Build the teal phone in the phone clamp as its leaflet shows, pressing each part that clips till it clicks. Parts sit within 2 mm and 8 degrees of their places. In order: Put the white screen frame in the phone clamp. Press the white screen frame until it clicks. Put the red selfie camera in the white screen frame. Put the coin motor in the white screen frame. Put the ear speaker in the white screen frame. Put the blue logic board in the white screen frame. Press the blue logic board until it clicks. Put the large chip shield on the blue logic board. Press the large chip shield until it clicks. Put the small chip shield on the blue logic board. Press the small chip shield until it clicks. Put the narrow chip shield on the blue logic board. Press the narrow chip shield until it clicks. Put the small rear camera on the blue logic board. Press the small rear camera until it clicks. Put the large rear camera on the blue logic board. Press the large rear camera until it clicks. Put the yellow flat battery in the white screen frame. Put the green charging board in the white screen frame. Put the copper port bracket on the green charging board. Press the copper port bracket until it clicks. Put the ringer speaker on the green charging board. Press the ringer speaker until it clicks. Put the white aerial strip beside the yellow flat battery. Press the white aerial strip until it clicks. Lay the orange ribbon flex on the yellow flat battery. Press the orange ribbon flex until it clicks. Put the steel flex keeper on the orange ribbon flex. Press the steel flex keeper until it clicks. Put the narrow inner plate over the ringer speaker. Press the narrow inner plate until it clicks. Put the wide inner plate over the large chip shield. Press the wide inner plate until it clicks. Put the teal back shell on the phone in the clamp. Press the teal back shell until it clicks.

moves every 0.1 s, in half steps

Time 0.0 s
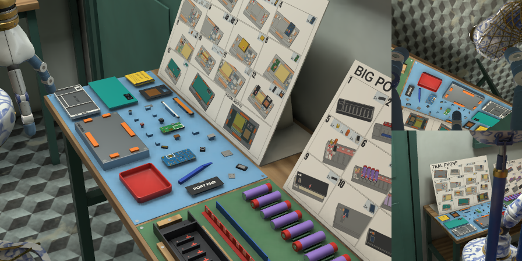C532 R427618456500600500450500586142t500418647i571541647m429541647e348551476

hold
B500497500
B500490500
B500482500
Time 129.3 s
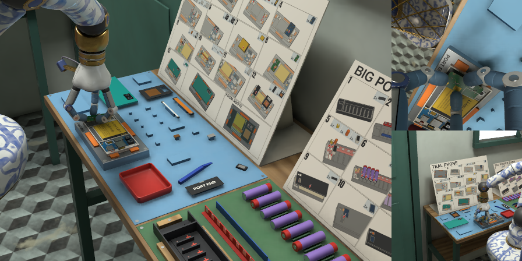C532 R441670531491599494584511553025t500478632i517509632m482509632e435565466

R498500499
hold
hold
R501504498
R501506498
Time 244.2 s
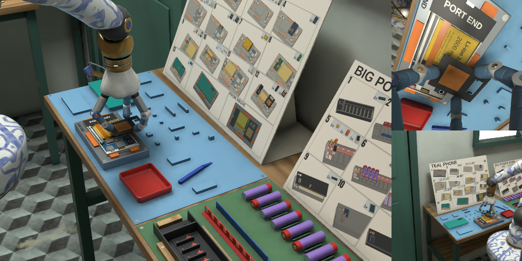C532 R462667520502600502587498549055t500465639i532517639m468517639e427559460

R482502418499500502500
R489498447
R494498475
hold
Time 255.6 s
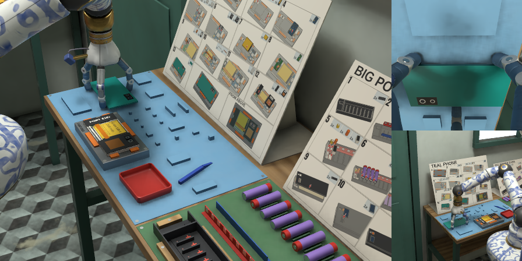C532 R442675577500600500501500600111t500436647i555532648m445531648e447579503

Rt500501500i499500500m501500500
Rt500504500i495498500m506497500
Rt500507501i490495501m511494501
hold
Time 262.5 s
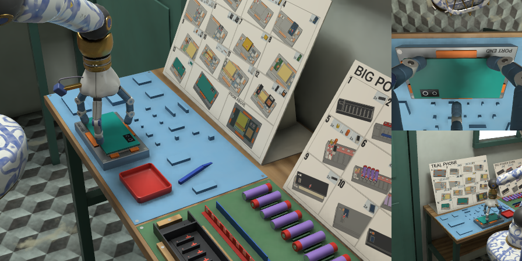C532 R450666518500600499501501600095t500444647i547527647m452528647e427566450

R505502504t500504500i490494500m510495500
R505500504t500506500i490494500m510494500
R504500501t500508500i489494500m510494500
R504500501t500509500i489494500m511494500
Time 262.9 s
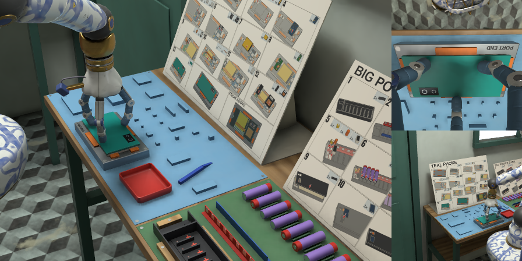C532 R451666518500600499501501600071t500451647i535520647m464521647e428566450

R504500501t500512500i494497500m510494500
R504500501t500512500i495497500m505497500
R504500501t500512500i496498500m504498500
R503500503t500504499i492496498m507496498
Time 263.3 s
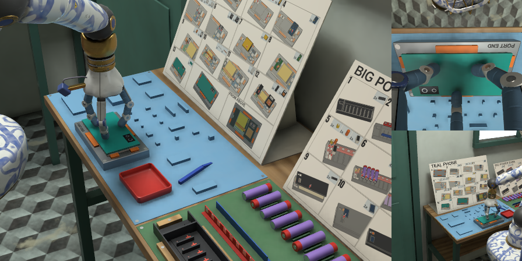C532 R452666519500600499501501600049t500466647i527516647m473516647e429566451

R503500503t500512496i481489492m519489492
Rt500502499i498499499m502499499
R502500501t500509498i493496497m507496497
R502500501t500497502i510506504m490506504
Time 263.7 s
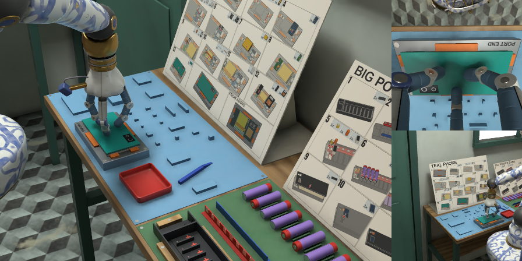C532 R453666519500600499501501600029t500473645i518511644m482510644e429567451

R502500501
hold
hold
R500502500
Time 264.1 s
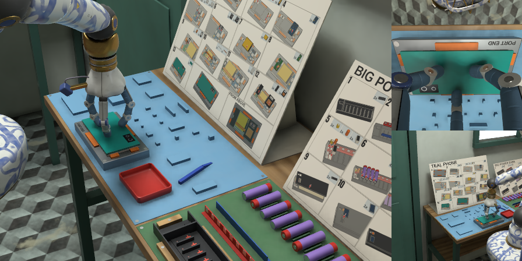C532 R453666519500600499501501600043t500470646i525515647m475515647e429567451

R500506500
R500508500
R500510500
R500514500
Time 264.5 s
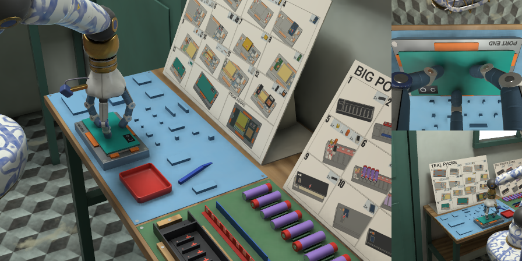C532 R453667519500600500501500600043t500470646i526515646m474514646e430567451

R500518500
R500522500
R501522498m500501500
Rt500505499i494497499m506497499
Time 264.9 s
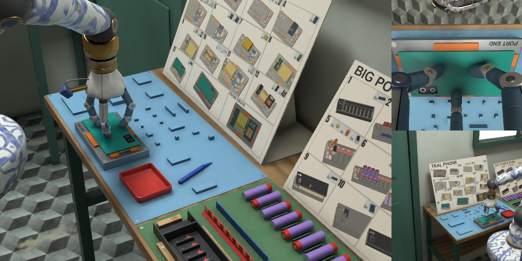C532 R453668519500600500501500600043t500470646i526515645m474514645e430567452

Rt500510497i488493496m513493496
Rt500516495i480489492m520489492
R500518500t500517494i480488491m520489491
R500502506t500496503i510506504m489506504
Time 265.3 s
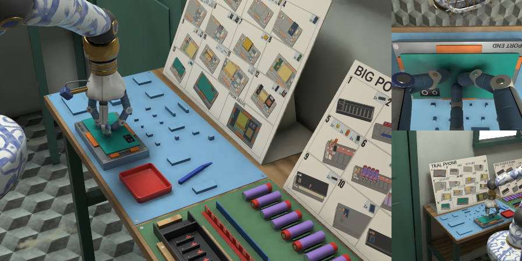C532 R453669519500600498501502600008t500482641i508505638m492504638e431567452

R500484506t500488506i518510508m482510508
R500472500t500479506i519511507m480511507
R500474500t500491501m490506502
R502476501t500498499
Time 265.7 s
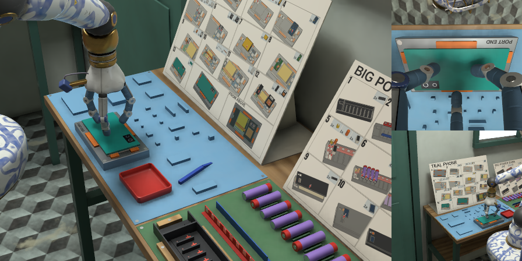C532 R453664519500600499501501600051t500464647i528516647m472516647e428566451

R500478500i503501500
R493480496t500495500i506504500m494504500
R486480493t500489500i511506500m490506500
R479472488t500485500i514508500m486508500
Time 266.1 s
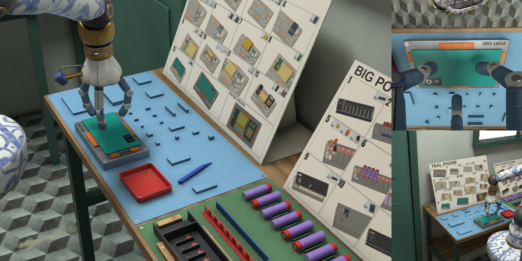C532 R451659518500600499501501600068t500457647i536521647m464521647e425563450

R472466484t500483500i515509500m484509500e468490476
R468462483t500483500i516509500m484509500
R472464484t500488500
R479472488
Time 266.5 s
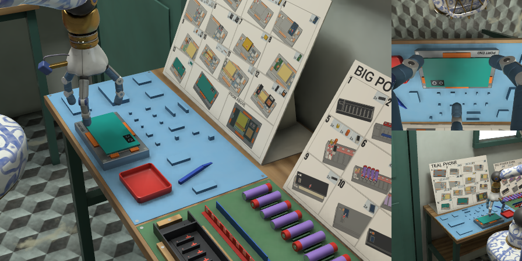C532 R445651515501600499501501600106t500438647i553530647m447530647e417561444

R486482491
R491492495
hold
R500500500502500501500
